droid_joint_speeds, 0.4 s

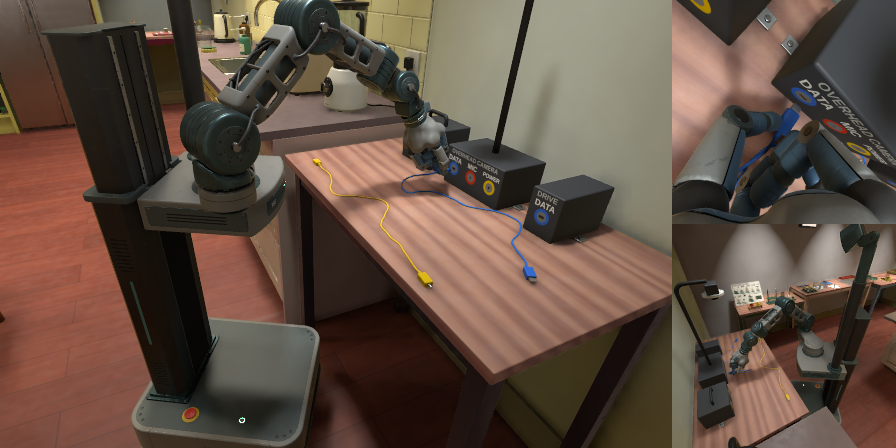R joints 67 -113 41 85 13 24 99, 579 209 61, 49 20 -85, 46 -89 5, 13, tips 0 -17 158, -23 0 94, 0 15 159, 16 0 122. Torso joints 573. Base. Camera 405 -829 482, -9 86 -51, 99 11 1

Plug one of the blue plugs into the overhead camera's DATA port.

[-0.06, 0.06, 0.03, -0.07, 0.00, 0.03, -0.01, 1.00, 0.000, 0.000, 0.000, 0.000, 0.000, 0.000, 0.000, 0.000, 0.000, 0.000, 0.000, 0.000, 0.000, 0.000, 0.000, 0.000]
